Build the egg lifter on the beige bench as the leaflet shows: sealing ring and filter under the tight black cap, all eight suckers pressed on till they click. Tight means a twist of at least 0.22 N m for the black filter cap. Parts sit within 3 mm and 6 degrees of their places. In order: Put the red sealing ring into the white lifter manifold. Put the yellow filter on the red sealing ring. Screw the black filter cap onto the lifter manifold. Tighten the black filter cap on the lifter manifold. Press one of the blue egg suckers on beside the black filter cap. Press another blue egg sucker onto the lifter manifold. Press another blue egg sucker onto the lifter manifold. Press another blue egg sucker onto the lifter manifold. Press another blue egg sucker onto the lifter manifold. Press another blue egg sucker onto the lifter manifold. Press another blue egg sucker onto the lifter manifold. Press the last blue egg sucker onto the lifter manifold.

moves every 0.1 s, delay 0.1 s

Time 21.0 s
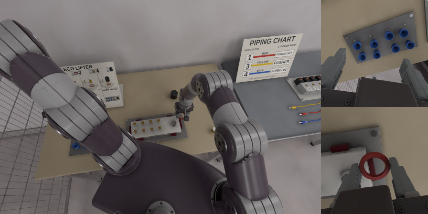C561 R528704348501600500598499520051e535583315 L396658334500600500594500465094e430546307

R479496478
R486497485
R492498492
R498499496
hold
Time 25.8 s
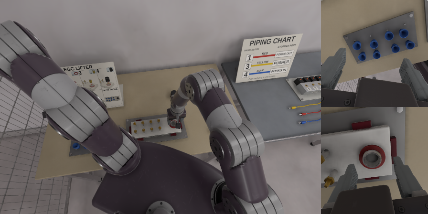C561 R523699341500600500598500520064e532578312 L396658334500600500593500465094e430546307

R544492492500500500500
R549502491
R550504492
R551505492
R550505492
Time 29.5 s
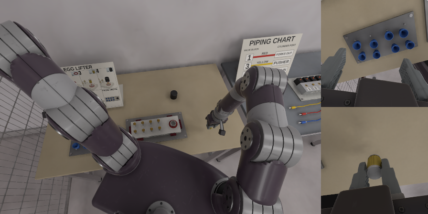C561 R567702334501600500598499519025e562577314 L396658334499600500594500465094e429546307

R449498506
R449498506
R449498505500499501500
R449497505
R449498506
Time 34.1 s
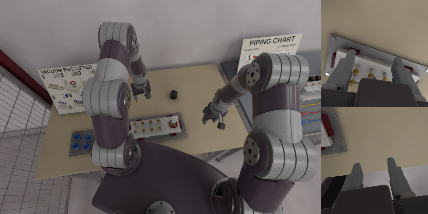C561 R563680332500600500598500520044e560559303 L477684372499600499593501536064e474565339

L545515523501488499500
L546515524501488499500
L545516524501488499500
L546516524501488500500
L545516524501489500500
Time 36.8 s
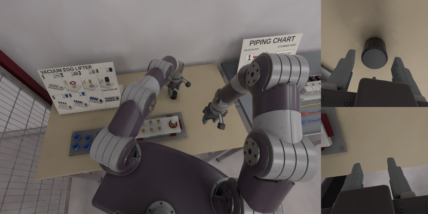C561 R563680331500600500598500520044e560559303 L521707398500600500571500571064e499608348

L499518499
L499511499
hold
hold
hold
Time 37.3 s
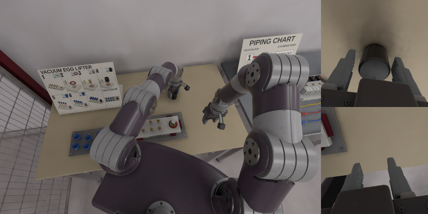C561 R563680331500600500598500520044e560559303 L521714398500600500571500571064e498613348

L500498499500500500480
hold
hold
hold
L500497499
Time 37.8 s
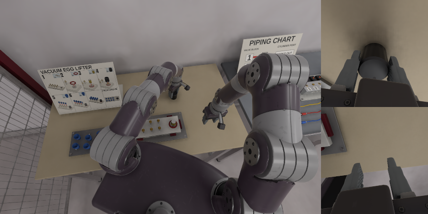C561 R563680331500600500598500520044e560559303 L521713398500600500571500571048e498613348

L500488499500500500495
L500475499
L499459498
L499449498
L499450498
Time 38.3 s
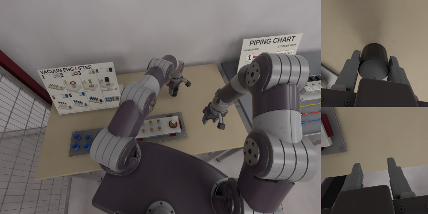C561 R563681331500600500598500520044e560559303 L521698398500600501571499571048e498598347

L500459498
L500470499
L500479499
L499489499
hold
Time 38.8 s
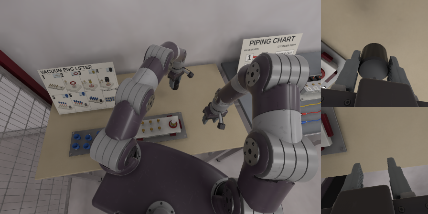C561 R563680332500600500598500520044e560559303 L521684398500600500571500571048e497587346

hold
hold
L500498499 B497499502
B487496508
B473492517
L499497494 B459488525
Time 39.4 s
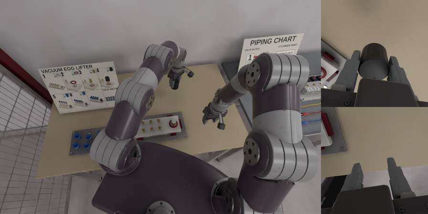C561 R563681330500600499598500520044e558558298 L521685397499600499571501571048e496587341

B449485531
B443483535
B443482536
B447483533
B455486528
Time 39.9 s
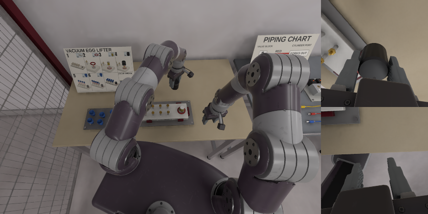C561 R563680332501600500598499520044e560558304 L521683398500600500571500571048e498587347

B467490521
B481494512
hold
hold
hold
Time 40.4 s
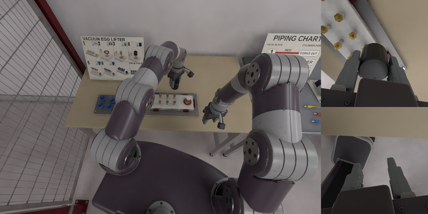C561 R563680332500600500598500520044e560559305 L521684399500600500571500571048e498588348

hold
hold
hold
hold
hold
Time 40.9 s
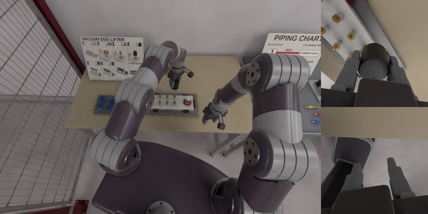C561 R563680332500600500598500520044e560559303 L521684398500600500571500571048e497587346

hold
R511498497 L503498496500494500500
R524496494 L507497492500487500500
R538497491 L512497488500480500500
R547500490 L516498485500474500500
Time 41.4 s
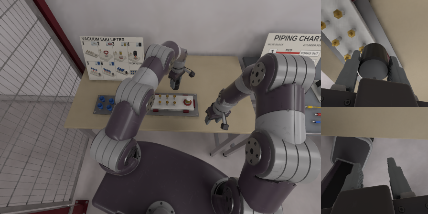C561 R570680330500600500598500520044e566558301 L523684396500600500561500579048e499586344

R544502491 L518501485500471500500
R533501493 L517504485500470500500
R517500496 L515506486500471500500
L514506486500471500500
L514507486500470500500
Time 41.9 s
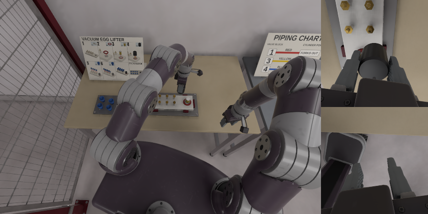C561 R586681327500600500598500520044e575559299 L532686389500600500512500599048e504586341

L515507486501471500500
L515508486501471500500
L515509486500471500500
L513508488500474500500
L510506490500479500500
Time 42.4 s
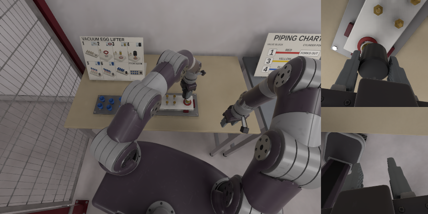C561 R586680327500600500598500520044e575559300 L540691382499600500460500591048e510589338

L506504493500485500500
L504503495500490500500
L502501497500495500500
hold
hold
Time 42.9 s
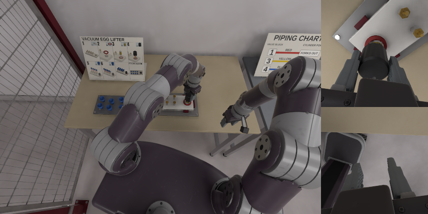C561 R586680327500600500598500520044e575559300 L543693380499600499442500581048e511591338

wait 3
R498499499
L498498499501499500500
hold
L499499499500500500500
hold
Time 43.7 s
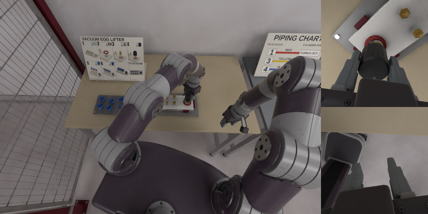C561 R586680327500600500598500520044e575559300 L543693380499600500441499581048e511590337

hold
L500503501
L500507503
L499511502
L499514500
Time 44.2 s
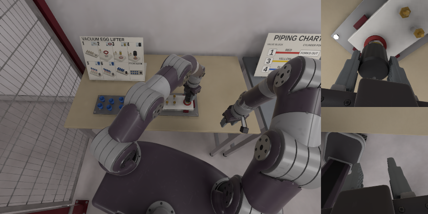C561 R586680327500600500598500520044e575559300 L543694381499600500441500581048e512592338

L499515499
L499514499
L499511499
L499507499
L499503499
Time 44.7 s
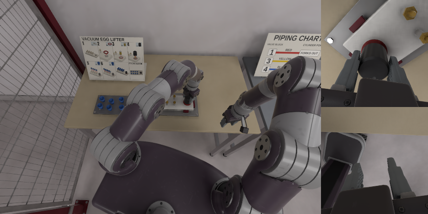C561 R586680327500600500598500520044e575559299 L543702381499600500441500581048e512599339

hold
hold
L500502499500523500500
L500502499500545499500
L500502498500555499500
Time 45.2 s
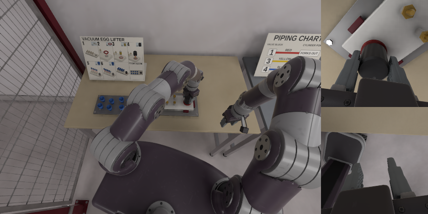C561 R586680328500600500598500520044e575559300 L543702381499600500461500592048e512600339

L500502498499555499500
L500502497499556500500
L500502497499556500500
L500502496499556500500
L500502496499556500500
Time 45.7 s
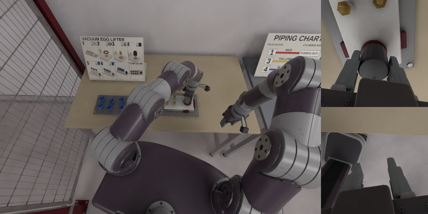C561 R586680327500600500598500520044e575559299 L543703382499600501548500588048e512600339

L499502495499556500500
L499502495498557500500
L498502494498556500500
L498502494499555500500
L497502494499556500500
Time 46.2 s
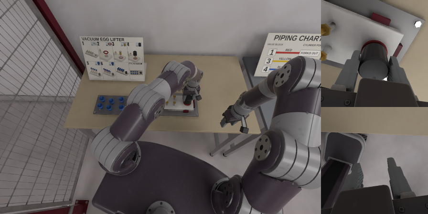C561 R586680327500600500598500520044e575559299 L543703382500600501600500504048e512600339

L497502494498557501500
L496502494498556501500
L496502494499556501500
L495502495499557501500
L495502495499556501500
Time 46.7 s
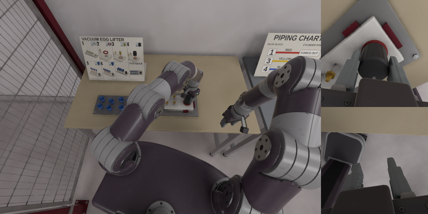C561 R585681327500600500598500520044e574559299 L544703382500600501547501412048e512600338

L495502496499555501500
L495502496499556501500
L495502497499556501500
L495502497499556501500
L495502498499556501500
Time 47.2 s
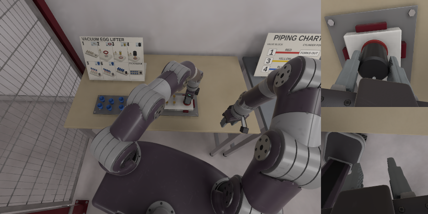C561 R586680327500600500598500520044e574559300 L544703381500600501449501414048e512600339

L496502498499555501500
L496502499499555501500
L496502499499556501500
L497502499499556500500
L497502500499553500500
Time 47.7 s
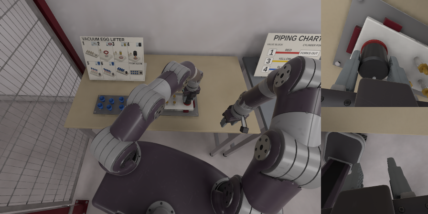C561 R586680328500600500598500520044e575559300 L543703381500600500400500499048e512600339

L498502500500533500500
hold
hold
hold
L499499500
hold
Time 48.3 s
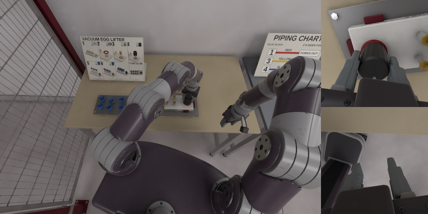C561 R586680328500600500598500520044e575559300 L543703381500600500407500537048e512600339

hold
hold
L499499499
hold
hold
hold
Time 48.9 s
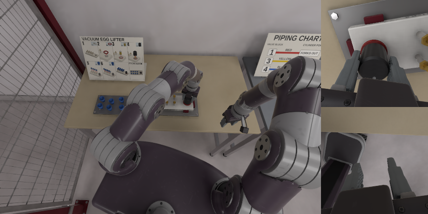C561 R586680327500600500598500520044e575559300 L543703381500600500407500537048e512600339

L499499499500500500510
L499499499500500500509
hold
hold
L499499499500495500500
L499500499500476500500
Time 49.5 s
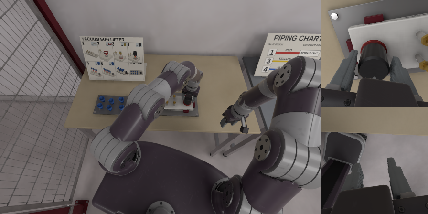C561 R586680327500600500598500520044e575559300 L543703381500600500407500536057e512600339

L499502499500456501500
L499501499500446501500
L499500499501445500500
L499499500501444500500
L499499499500444501500
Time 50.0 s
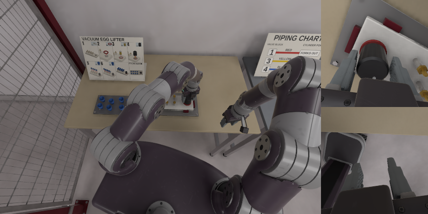C561 R586680327500600500598500520044e575559299 L543704381500600500411500455057e512600339

L499499499500445501500
L500499499501445500500
L500499499501444500500
L499498499500444500500
L499499499500444501500
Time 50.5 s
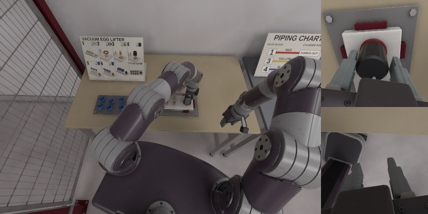C561 R586680327500600500598500520044e575559300 L543704381500600500492500400057e512600339

L499499499500445501500
L499499499500445500500
L499499500501444500500
L499499499501445500500
L499499499500445500500
